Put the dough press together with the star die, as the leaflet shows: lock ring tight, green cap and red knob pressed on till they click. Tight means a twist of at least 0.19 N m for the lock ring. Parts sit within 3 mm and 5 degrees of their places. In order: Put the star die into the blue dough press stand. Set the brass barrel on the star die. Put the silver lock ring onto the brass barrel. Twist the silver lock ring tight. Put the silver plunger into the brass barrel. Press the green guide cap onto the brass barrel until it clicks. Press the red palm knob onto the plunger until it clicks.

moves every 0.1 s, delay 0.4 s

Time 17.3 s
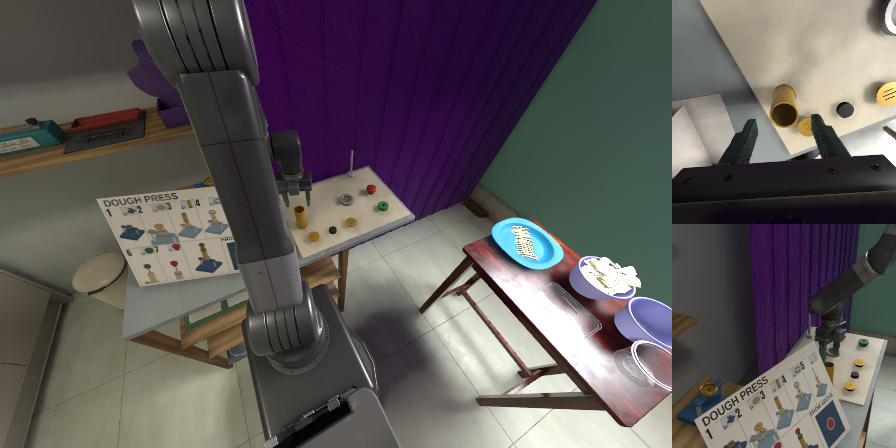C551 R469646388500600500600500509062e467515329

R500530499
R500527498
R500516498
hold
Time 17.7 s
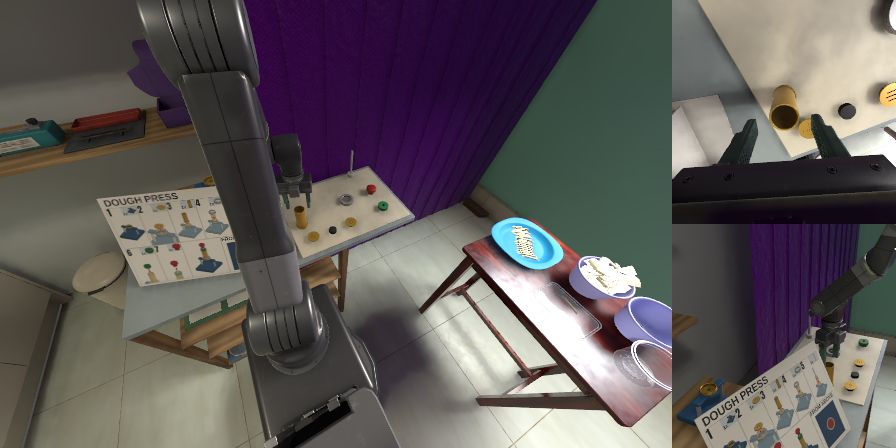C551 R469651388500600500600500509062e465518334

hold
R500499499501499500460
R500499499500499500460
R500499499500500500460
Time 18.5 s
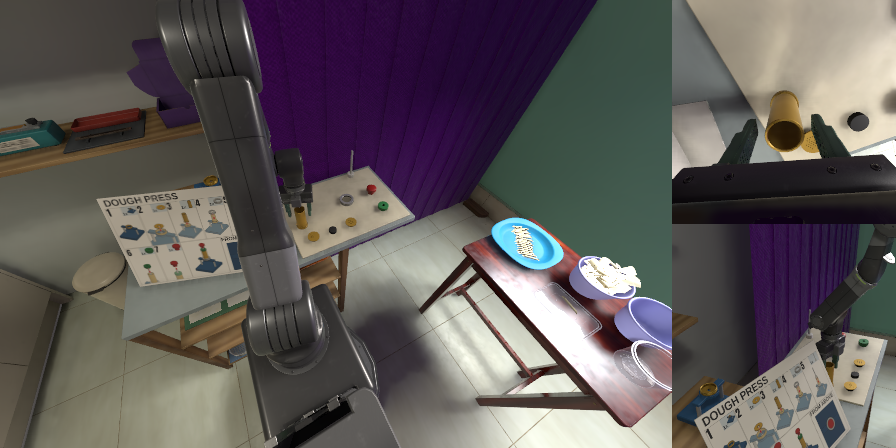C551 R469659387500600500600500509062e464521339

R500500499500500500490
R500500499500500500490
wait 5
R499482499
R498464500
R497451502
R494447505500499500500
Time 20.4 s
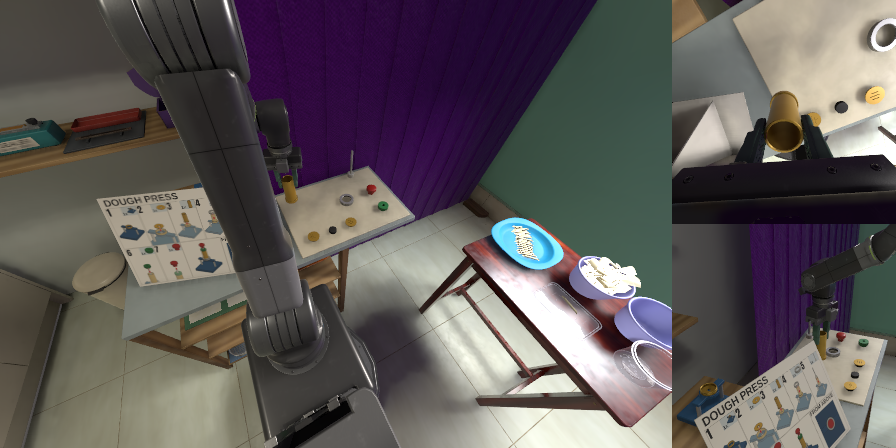C551 R459624395500600500599500512039e466512320

R448499511501499501500
R448502508501498501500
R448505508
R449507510500499500500
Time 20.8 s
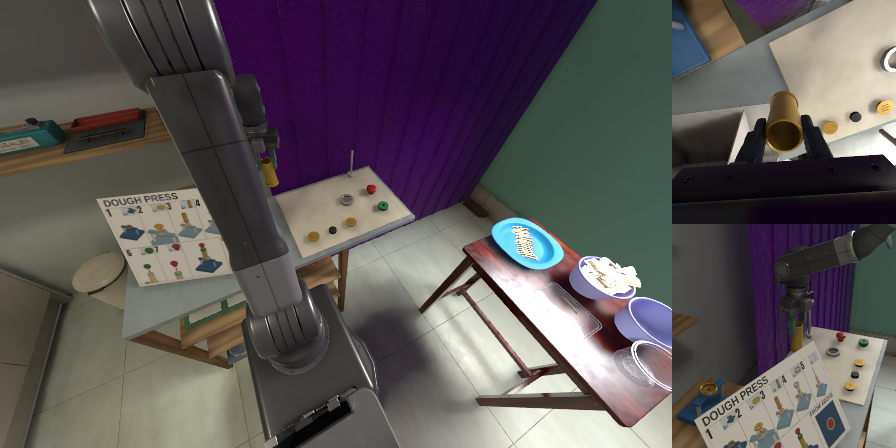C551 R440617405501600500599499513039e457516326

R450507514
R450507517500499501500
R452508519
R453508520500499501500
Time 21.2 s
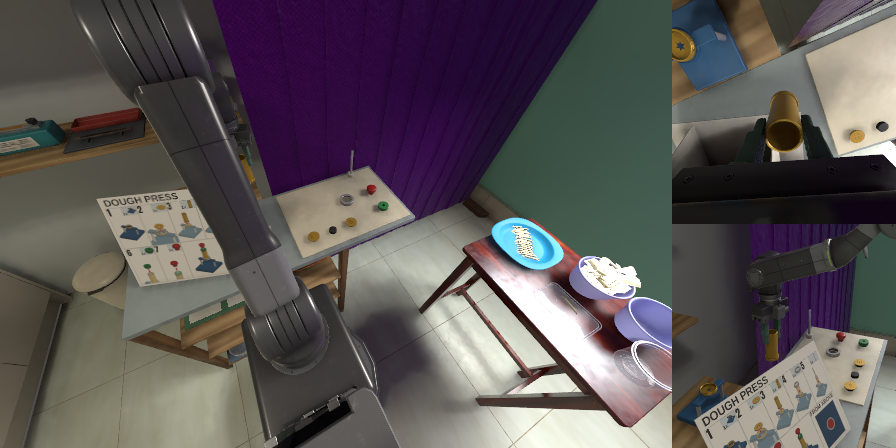C551 R417619409500600500599500515039e446522332

R453509521501498500500
R454509522
R460508519
R468506516500499501500
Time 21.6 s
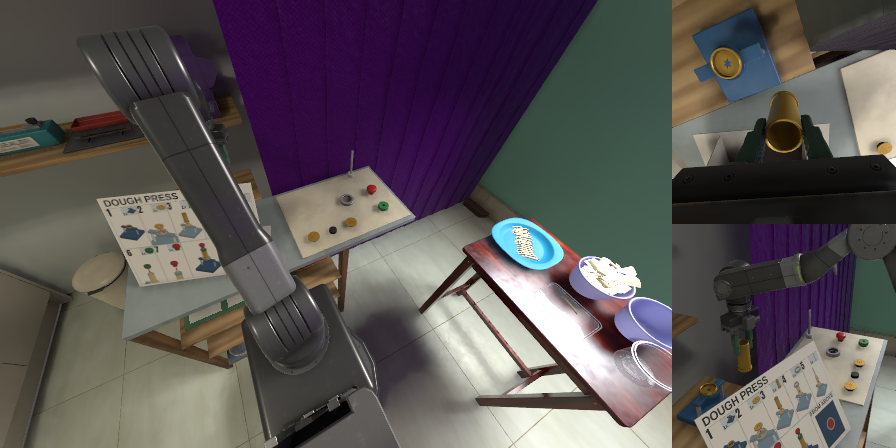C551 R399622416500600500599500516039e436530338

R482502508
R495500502
hold
hold
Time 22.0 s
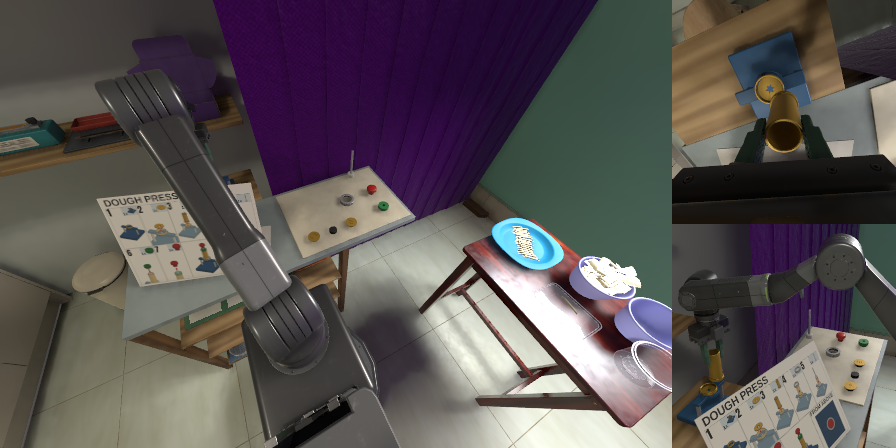C551 R377627426501600500598499518039e422548348

hold
hold
R502498500
R503498500
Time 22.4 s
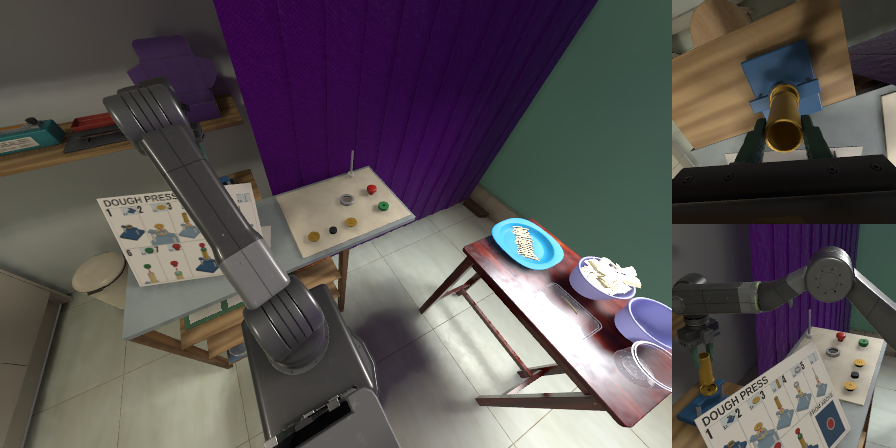C551 R374628427500600500598500519039e421550349

hold
hold
hold
R500507499
R500515499
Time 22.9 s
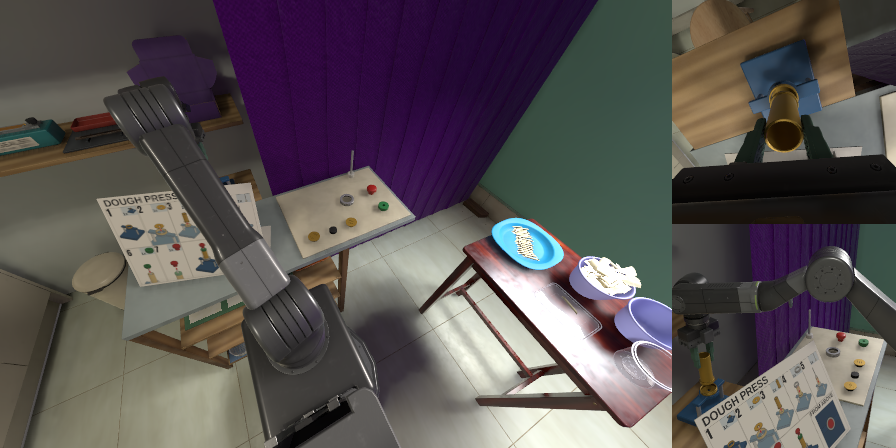C551 R375628427500600500598500518039e421550349

R501516499
R501511499
R501509499
R501507499
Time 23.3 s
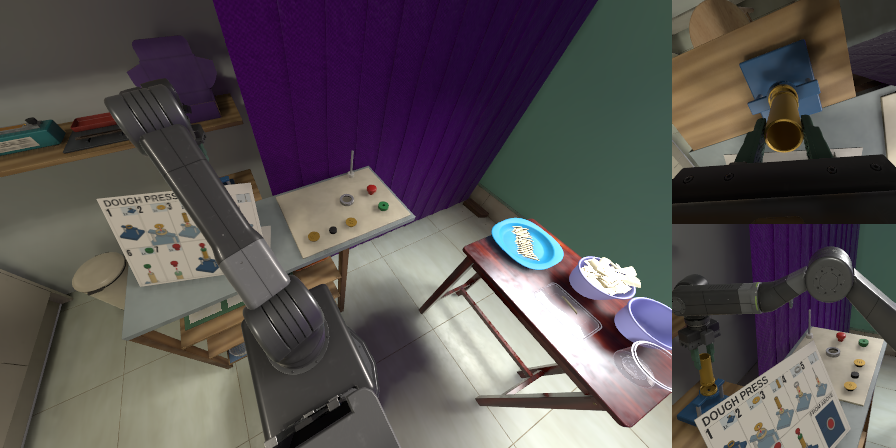C551 R374632427500600500598500518039e420551349

R502505500
hold
hold
R501500499500500500519
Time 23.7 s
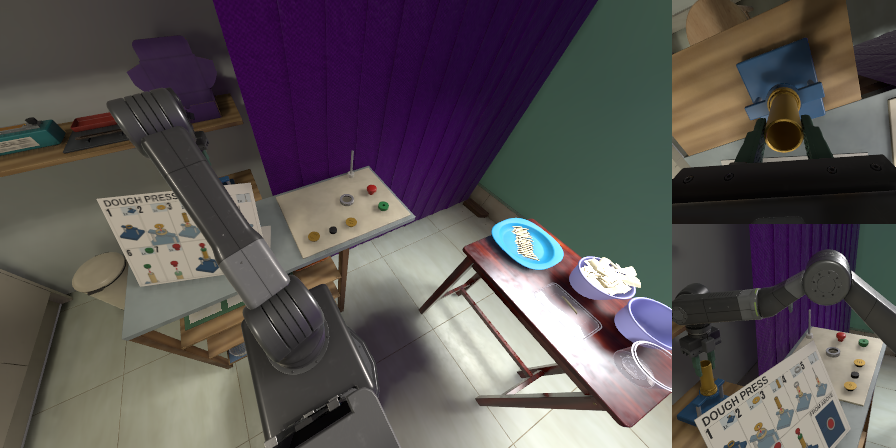C551 R374636427500600500598500519039e420552350

hold
hold
hold
hold
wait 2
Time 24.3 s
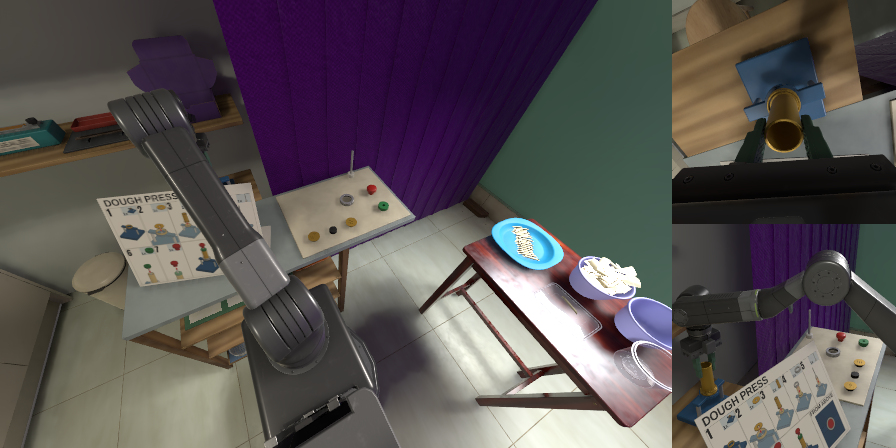C551 R374637427500600500598500519040e420552350

hold
R501499500
R501496500
R502482498
R505466495500499500500
R513460488500497500500
R523463482500496500504
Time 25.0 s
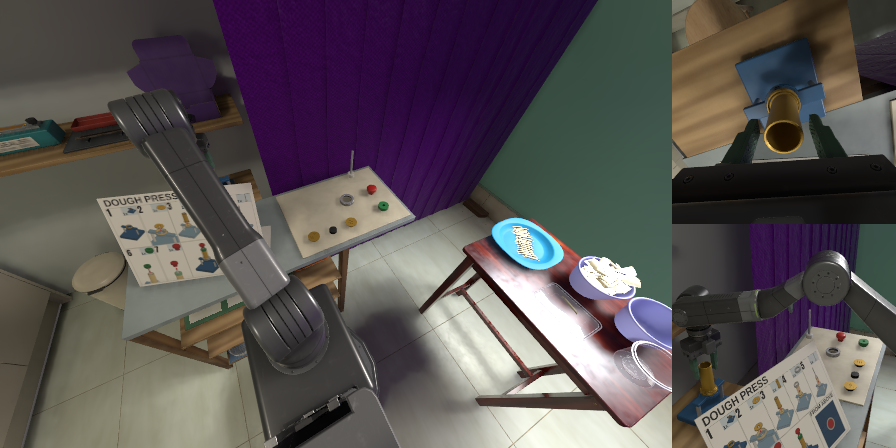C551 R374637427500600500598500519058e420552350

R535474477500495500500
R543486475500495500507
R547496475500495500500
R549501477500495500503
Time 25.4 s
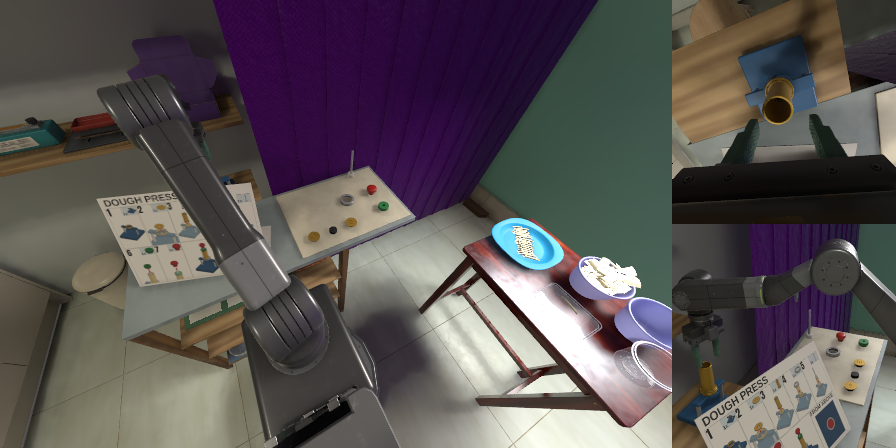C551 R379622423500600500598500522058e425542344

R550506479500495499500
R550509482500495499503
R550512487500495500500
R551515491500495500503
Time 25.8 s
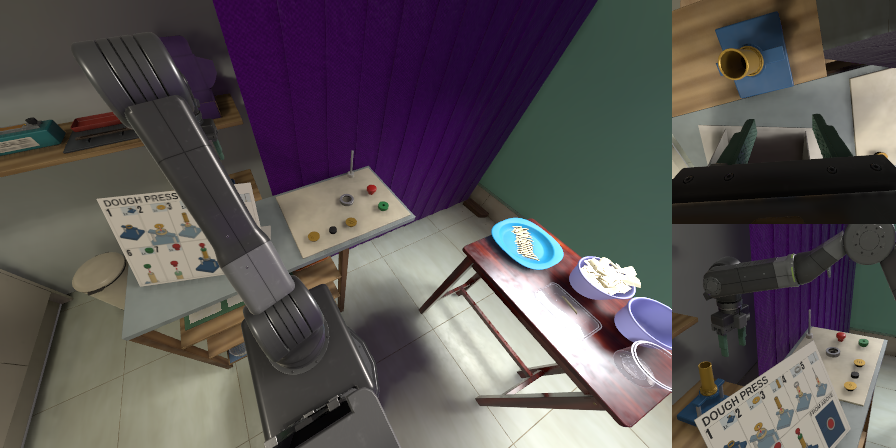C551 R399619413499600500596501530068e438527335

R551518496499495499500
R550519501499496499503
R550519504500496500500
R550519505501495500503
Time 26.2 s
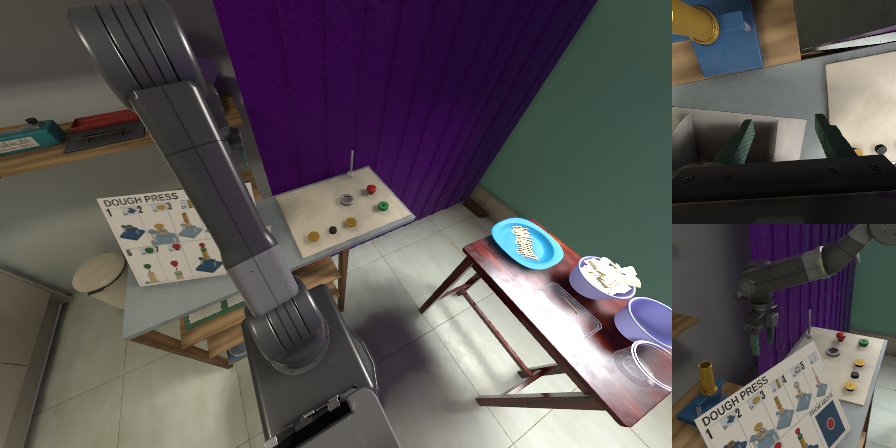C551 R417623408499600501593500536074e446521331

R550519506501495499500
R549519506500495499500
R549519507500495500500
R549519507500495500500
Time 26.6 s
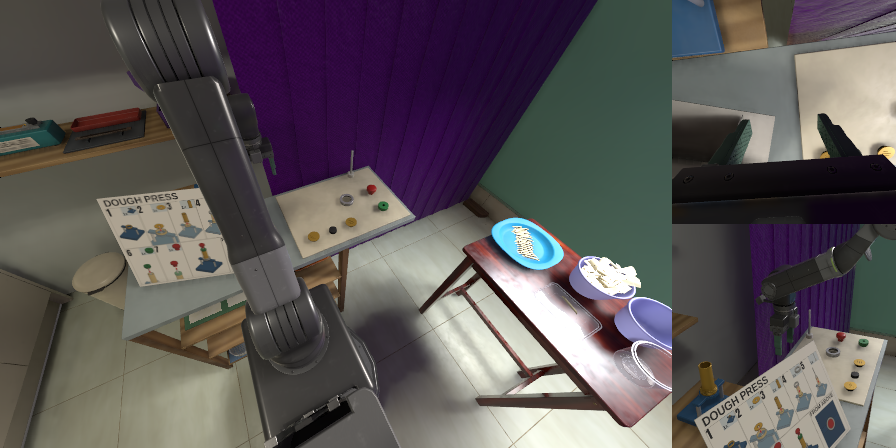C551 R442633409499600500590501543080e456520335

R549519507500495499500
R549520506500495499503
R549520507501495500500
R548520507501495500500
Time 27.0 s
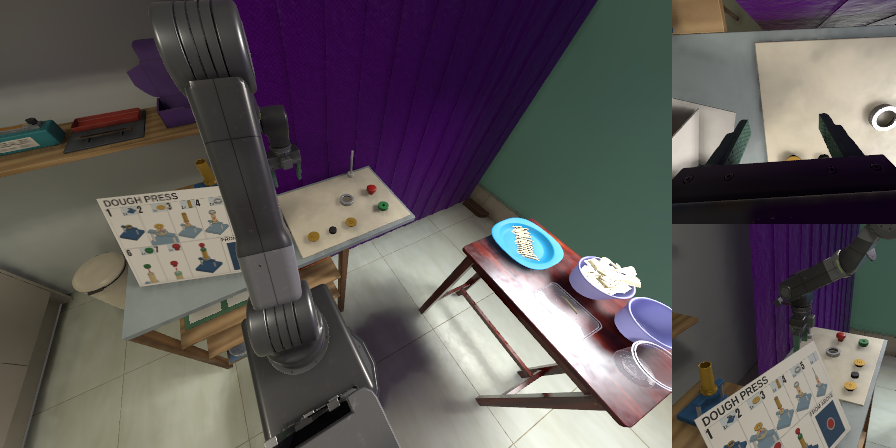C551 R460641412499600500587501549080e462522340

R548520506500495499500
R548520506500495499500
R549520507501495500500
R548519507501496500500
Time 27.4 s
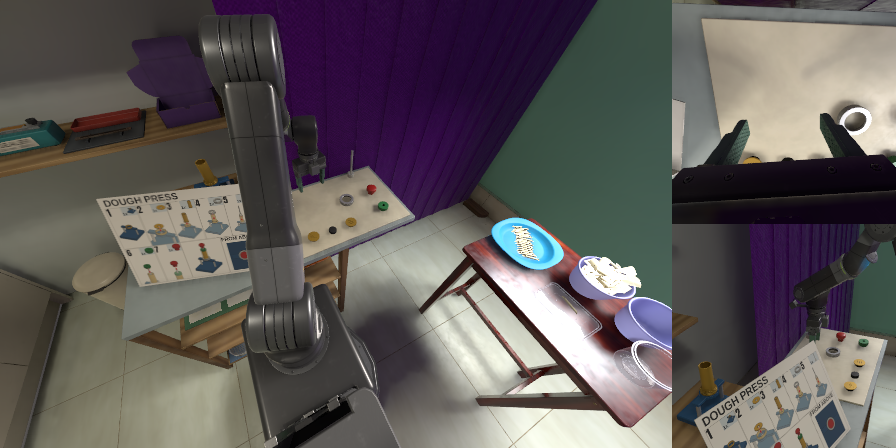C551 R484651416499600500583501557083e473528349

R542517505500496499500
R533514504500496499500
R519508502
hold
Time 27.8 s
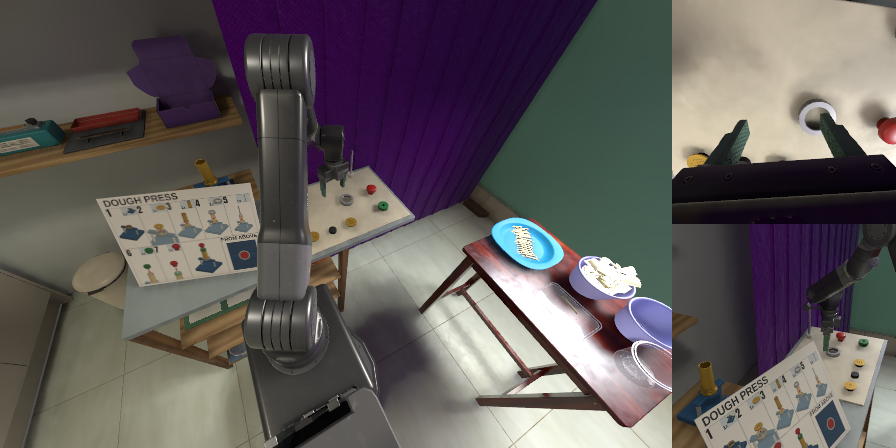C551 R505660419499600500578501562083e484535357

hold
hold
hold
hold
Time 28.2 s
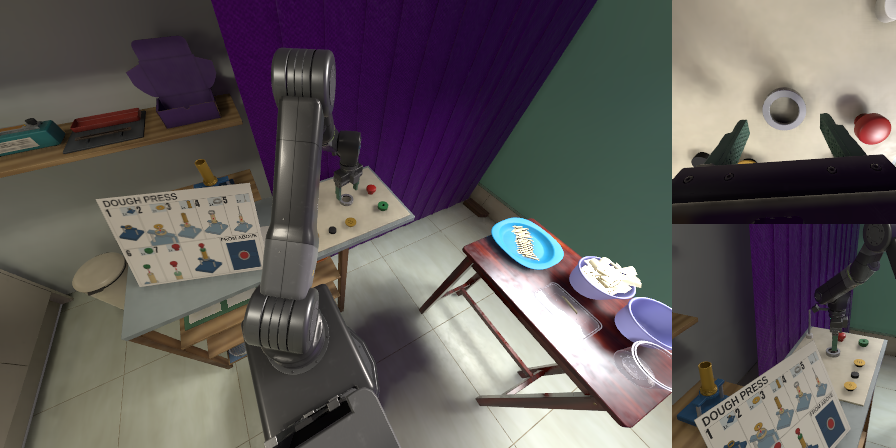C551 R514664420499600500576501565083e489539361

R498499498
hold
hold
hold
R499508499
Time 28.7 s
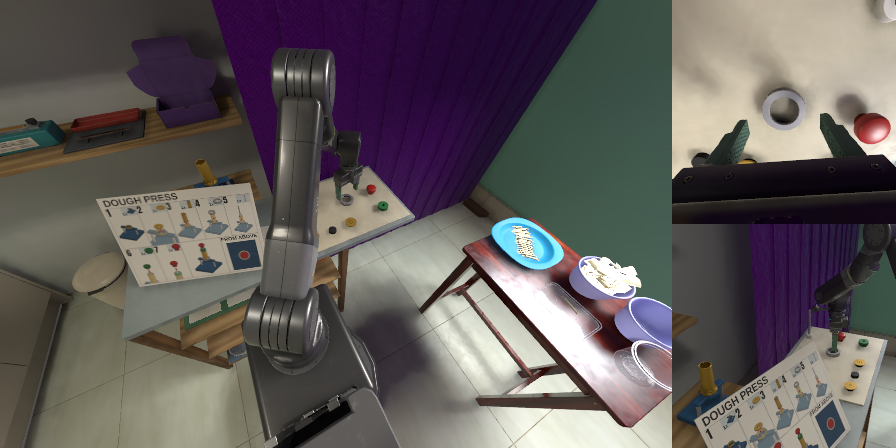C551 R514664420500600500576500565083e489539360

R499517500
R499519500
R499516500
R499509499
hold
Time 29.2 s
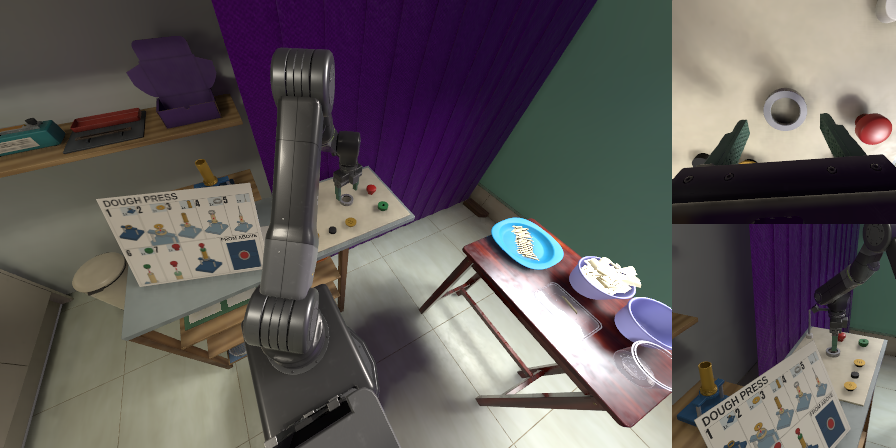C551 R514666420500600500576500565083e489541363

R500499499
R500499499500500500460
R500499499500500500460
R500499499500500500460
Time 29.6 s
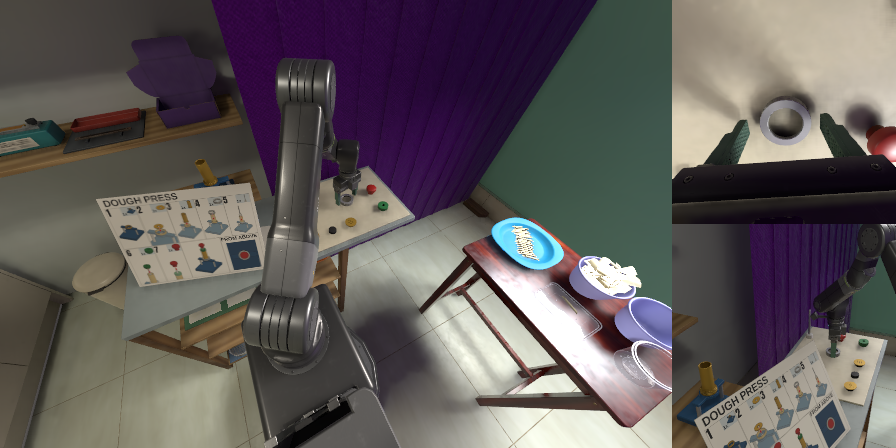C551 R513672420500600500576500565083e489543365

R500499499501500500460
R499499499501500500490
R499499499500500500490
R500499499500500500490
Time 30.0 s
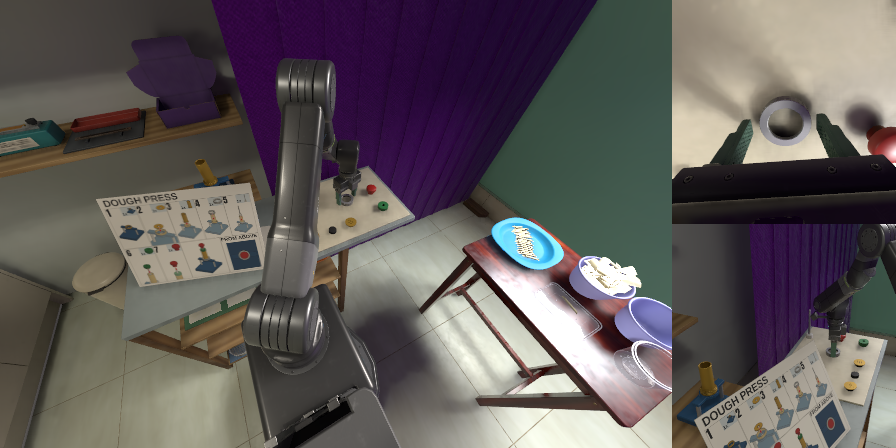C551 R514672421500600500576500565064e489543365

R500499499
hold
hold
hold
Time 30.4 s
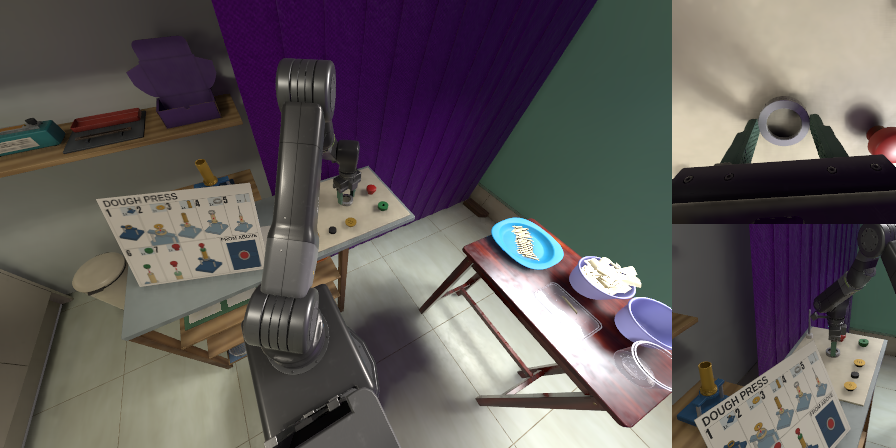C551 R513672421500600500576500565059e489543365

hold
R492484497500498500500
R483468495500495500500
R475461493500489499500
R469463492500484500500
R465465491500482500500
R463466491500482500500
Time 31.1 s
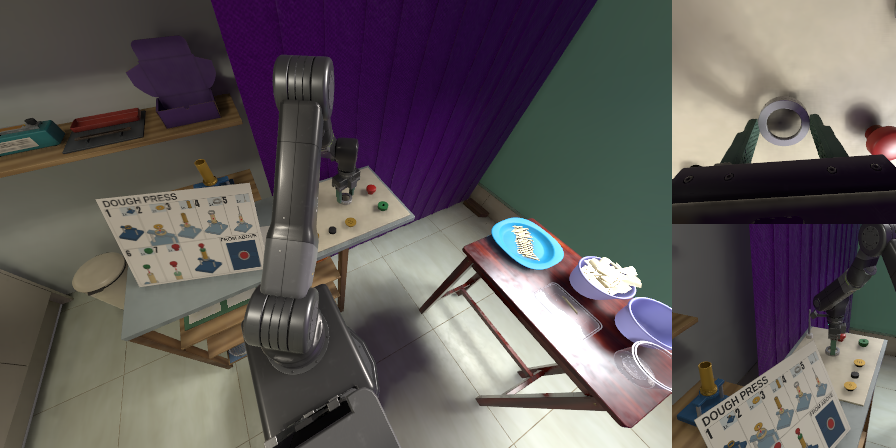C551 R510666420500600500574500568059e487539361

R462468490500482500500
R461469490500481500500
R460471490499481500500
R459473490499482501500
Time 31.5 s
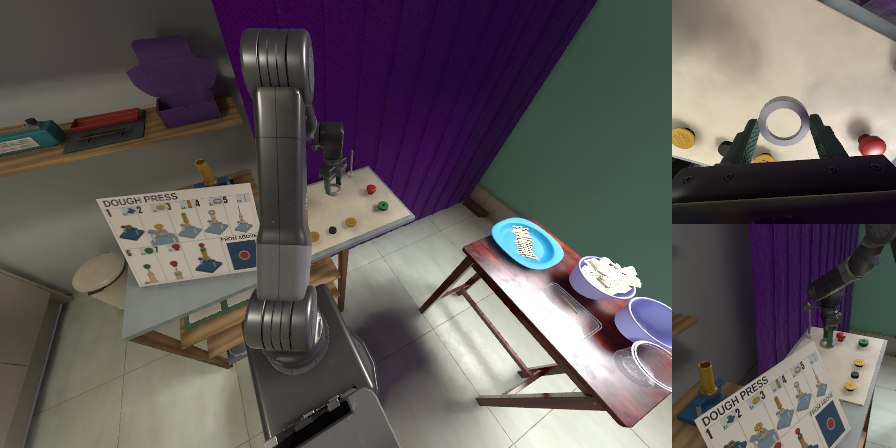C551 R496651417500600501554499584059e479529351

R458474490500482501500
R458475489500481500500
R457476489500481500500
R457478489500482501500
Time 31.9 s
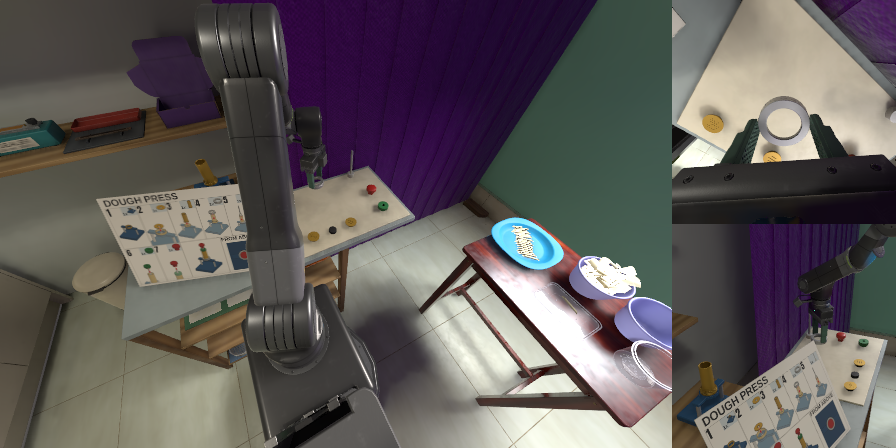C551 R479639413500600500529500596059e471522341

R456479489500482501500
R455481490500481500500
R454484490500481500500
R453488490500482500500
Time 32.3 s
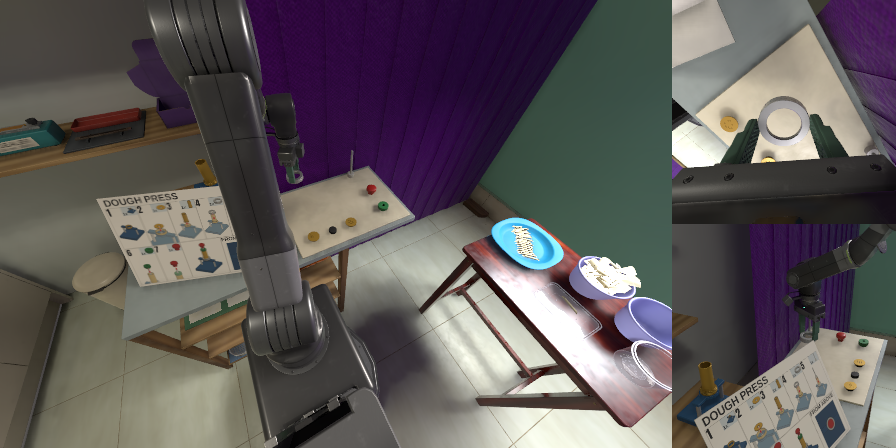C551 R463630409500600500505500600059e466518334

R453491492500482501500
R452495495500482501500
R451497498500481500500
R451498502500481500500
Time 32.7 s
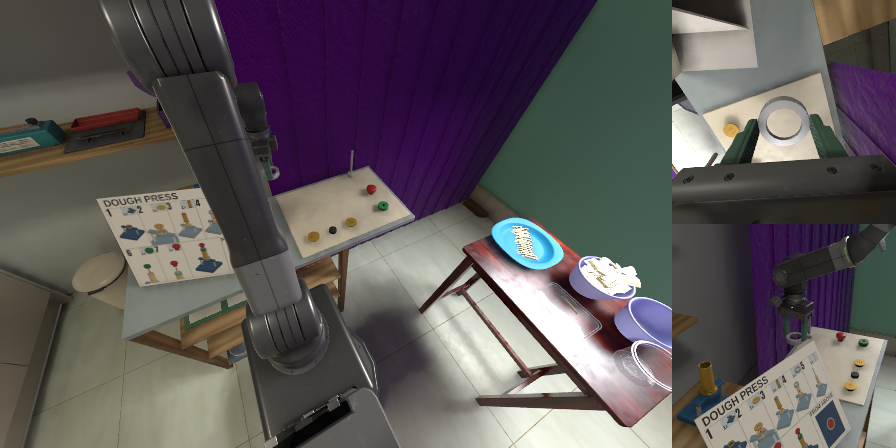C551 R443623405501600500477500597059e460516328

R452499507500482501500
R454499512500482501500
R455499516500482501500
R456499519500481500500
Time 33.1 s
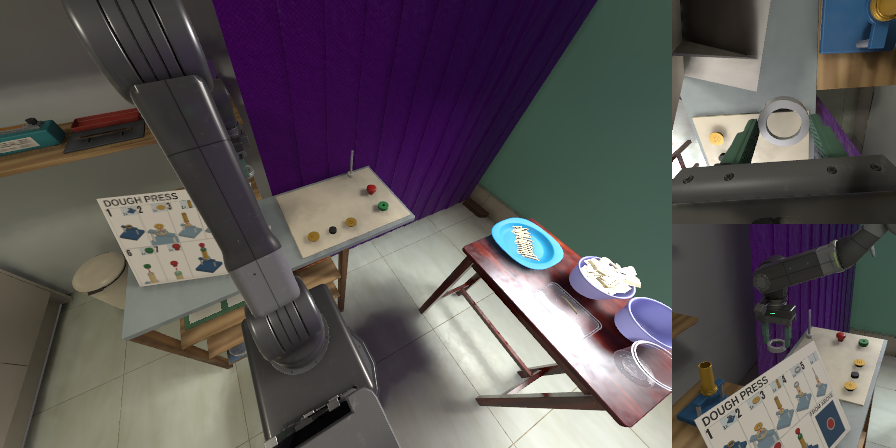C551 R419621404501600500448500585059e449519328

R457500522500481500500
R459500525501482501500
R460500526501482501500
R462500526500482501500
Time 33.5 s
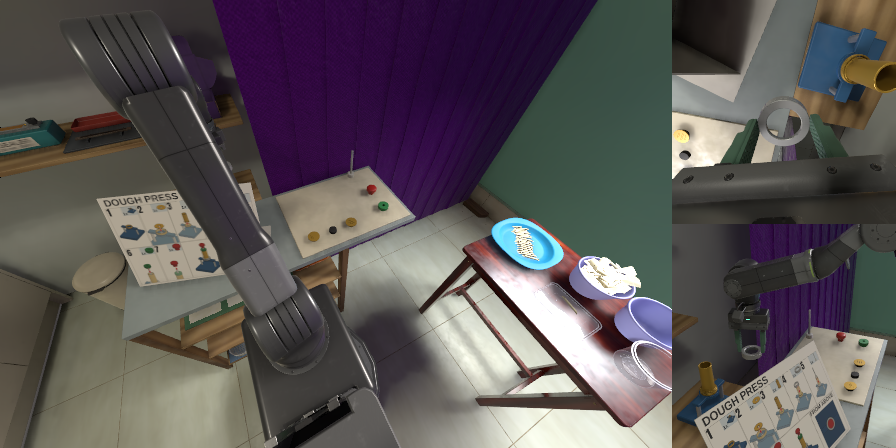C551 R399621411501600500426501567059e438526334

R466501524500484500500
R473500520501487500500
R485499511501493501500
R496499503500498501500
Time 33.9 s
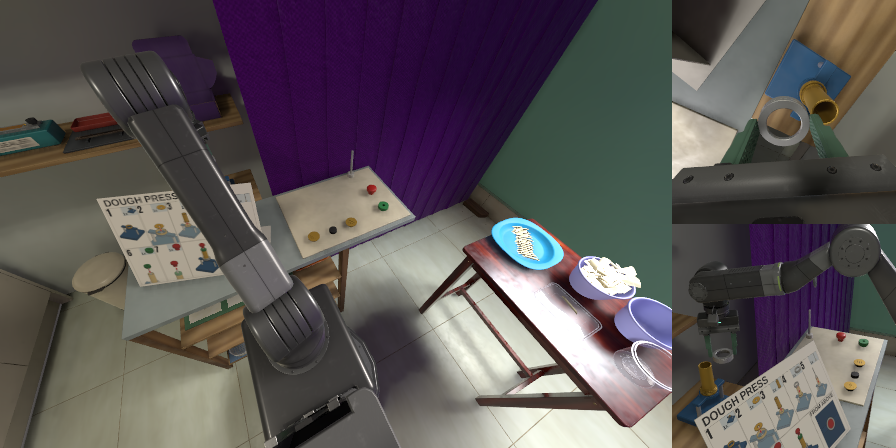C551 R382621422500600500411500545059e426540344

hold
hold
hold
hold
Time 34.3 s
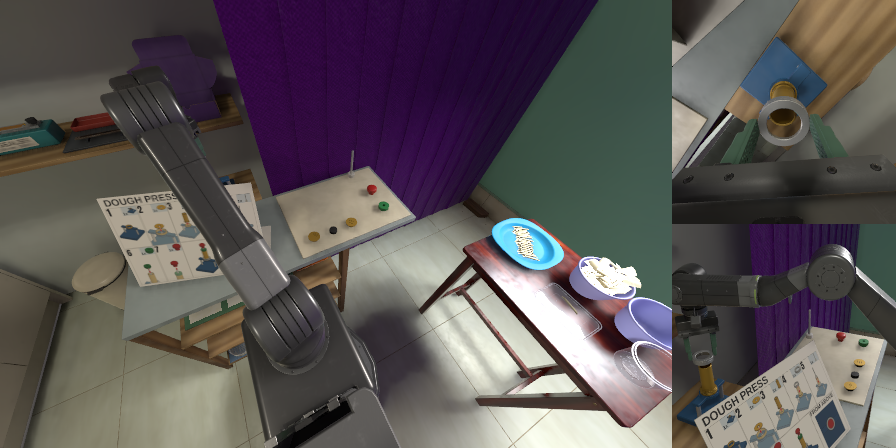C551 R374621427500600500406500533059e421549348

R502499500
hold
hold
R502498499
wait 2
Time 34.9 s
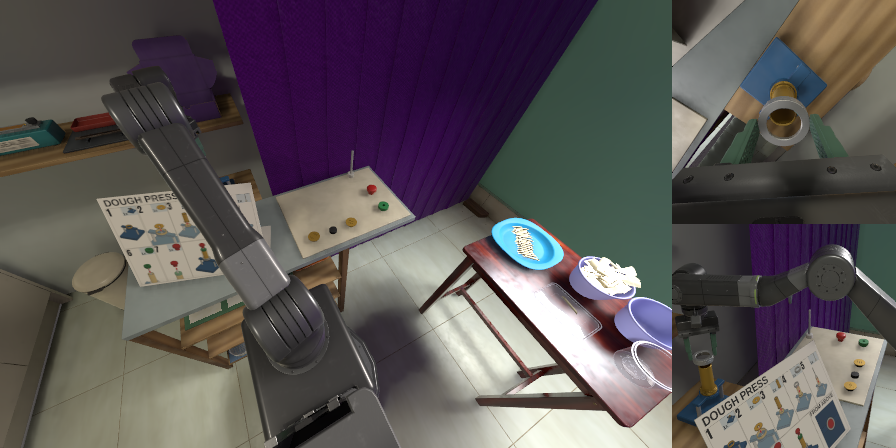C551 R374621428500600500406500534059e421549348

R501511499
R501522499
R501523499
R501517499
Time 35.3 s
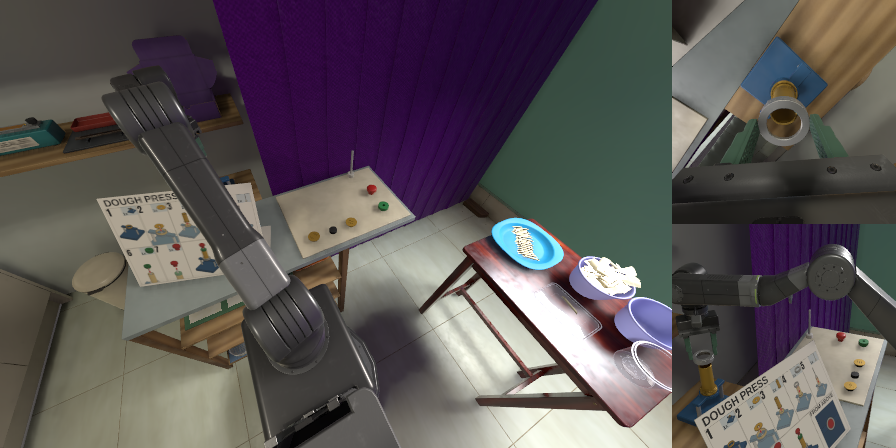C551 R374621428500600500406500534059e421549348

R501519499
R501526499
R501533499
R501535499
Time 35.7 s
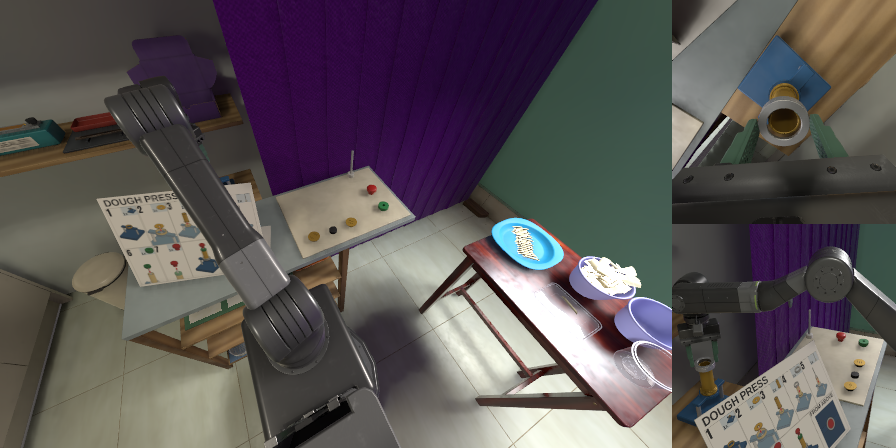C551 R374629427500600500406500534059e421550349

R501528500
R501519500
R501508499
hold
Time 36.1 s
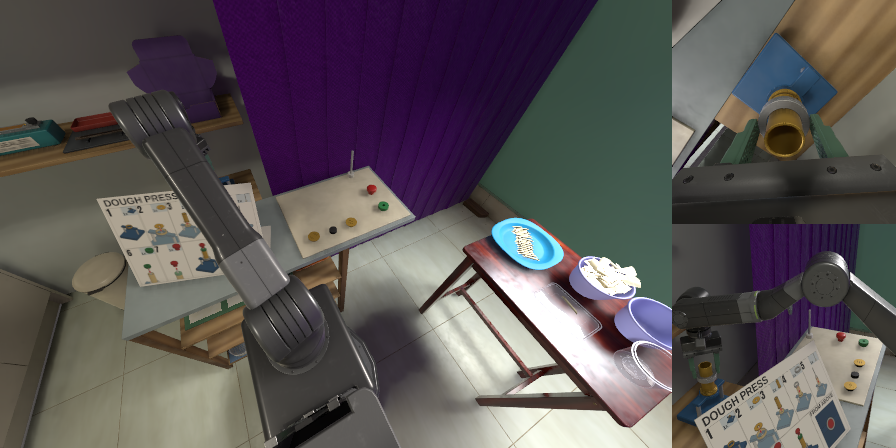C551 R374642427500600500406500534059e419555351

hold
R502500499500521500500
R502500499500543500500
R502500499500551500500
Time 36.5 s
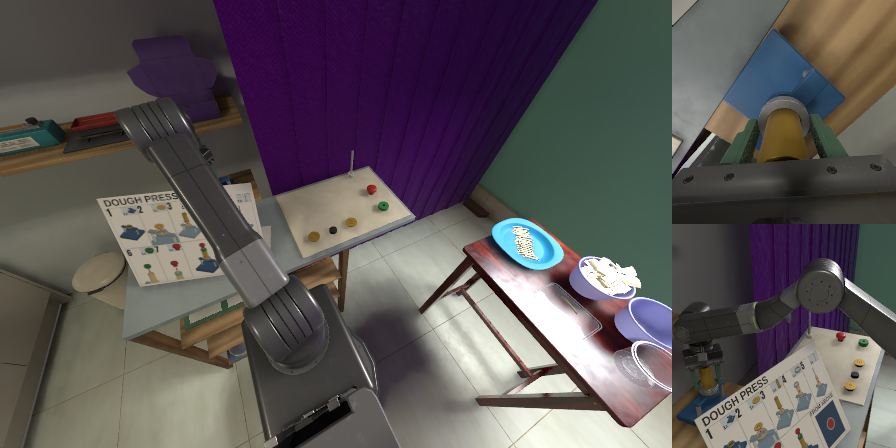C551 R374649428500600500406500534059e418557352

R502500500500552500500
R501500500500552500500
R501500500500552500500
R501500500500552500500
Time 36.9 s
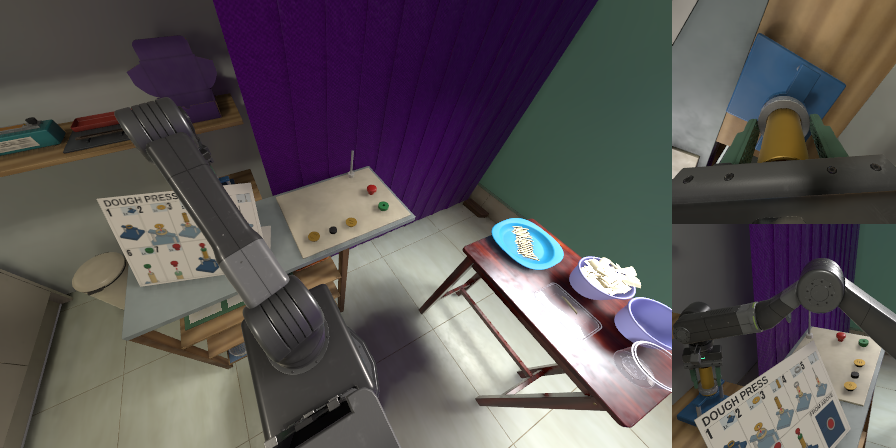C551 R374649427500600500427500568059e418557352

R501500500500552500500
R501500500500552500500
R501500500500552500500
R501500500500552500500
